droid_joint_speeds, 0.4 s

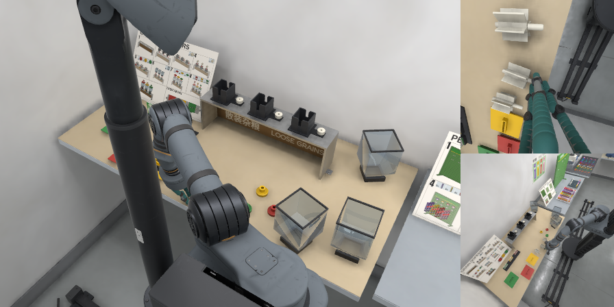R joints -75 17 76 81 -49 25 127, 397 485 26, 27 -4 -96, -57 -81 -12, 19. Torso joints 861. Base. Camera -334 -167 1164, 60 40 -69, 55 -84 -1

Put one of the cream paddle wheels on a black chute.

[0.00, 0.00, 0.00, 0.00, 0.00, 0.00, 0.00, 1.00, 0.000, 0.000, 0.000, 0.000]
